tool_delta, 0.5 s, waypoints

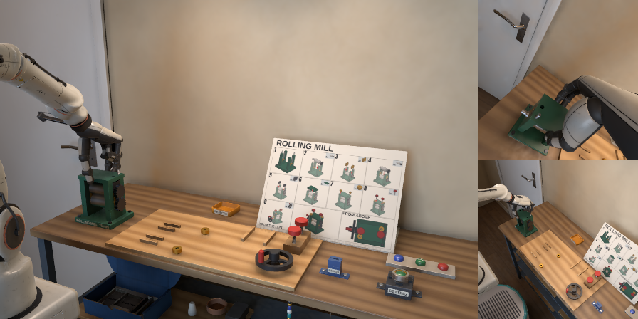R -452 448 1376, 2 100 0, 41 0 91, 73, tips 21 19 176, 33 113 178, 9 114 177, -15 61 79, -31 59 72. Base. Camera 609, 0 28 96, 100 0 0

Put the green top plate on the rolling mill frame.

R500500497501500500502t500499500i500502500m500502500r500500500l500500501 B500500500
